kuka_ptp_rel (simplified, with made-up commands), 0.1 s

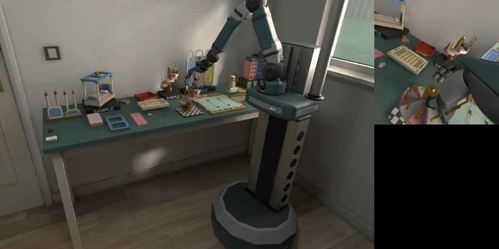R joints 70 18 131 -10 27, 255 -453 987, 30 -2 -95, -3 -100 1, 46, tips 15 16 124, 21 77 125, 4 77 125. Torso joints 672. Base. Camera 1142 808 1479, -51 -73 -45, -83 56 3

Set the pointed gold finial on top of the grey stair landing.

PTP_REL {A1 0.01, A2 -2.24, A3 -0.37, A4 2.63, A5 -0.01}
GRIP(46.1)
